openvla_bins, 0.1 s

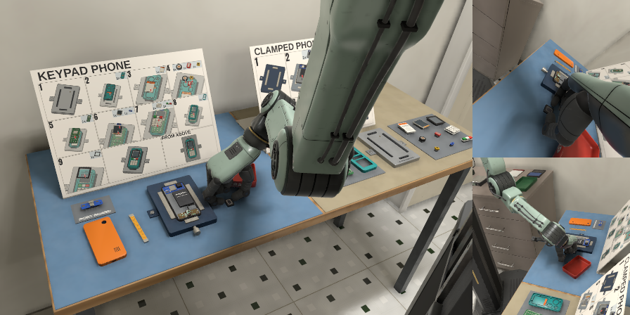R -22 108 988, -7 79 61, -91 20 -36, 8, tips 22 37 128, 24 76 130, 8 52 87, -13 50 77. Camera 682, 7 -80 -60

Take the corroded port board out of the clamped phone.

128 128 128 128 128 128 18 128 128 128 128 128 128 128 128 128 128 128 128
